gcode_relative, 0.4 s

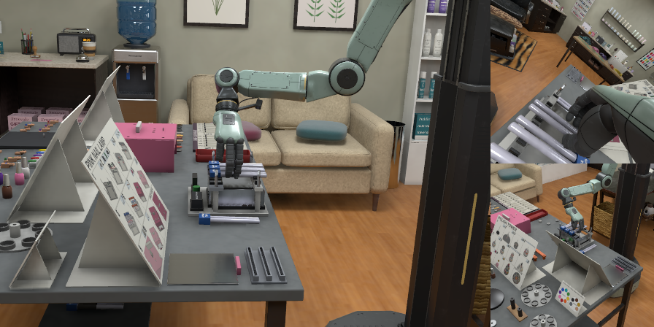R 558 29 108, 4 0 -100, 0 100 0, 25, tips 19 35 149, 31 79 150, 8 79 150, -13 52 67. Base. Camera 677 1608 577, -10 -96 -27, -100 9 4

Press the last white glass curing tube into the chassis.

G91 G1 X2.6 Y32.0 Z29.1 A0.0 B0.0 C0.0 S29.0
M100 (thumb) -0.2 -3.2 -0.1
M100 (index) 0.0 0.8 0.0
M100 (middle) 0.0 1.4 0.5
M100 (ring) 0.0 -3.2 7.9
